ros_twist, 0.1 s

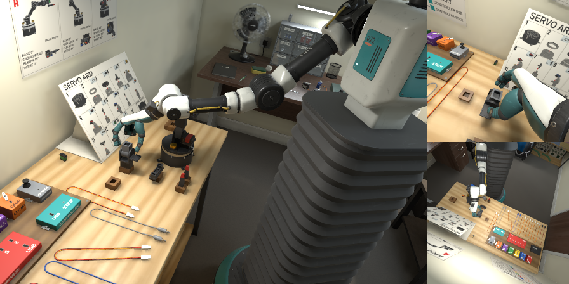R 653 -241 110, 17 30 -94, 87 -50 0, 57, tips 15 11 124, 23 83 126, 7 82 125, -10 40 66, -21 39 60. Base. Camera 685 666 758, -29 -79 -55, -96 23 17

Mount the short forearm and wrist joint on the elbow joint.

twist: {linear: {x: -0.001, y: 0.000, z: -0.035}, angular: {x: 0.01, y: 0.03, z: 0.00}}
gripper: {position: 0.057}
thumb: {thumb_x: 0.000, thumb_y: 0.000, thumb_z: 0.000}
index: {index_x: 0.000, index_y: 0.000, index_z: 0.000}
middle: {middle_x: 0.000, middle_y: 0.000, middle_z: 0.000}
ring: {ring_x: 0.000, ring_y: 0.000, ring_z: 0.000}
little: {little_x: 0.000, little_y: 0.000, little_z: 0.000}
cmd_vel: {linear: {x: 0.000, y: 0.000}, angular: {z: 0.00}}
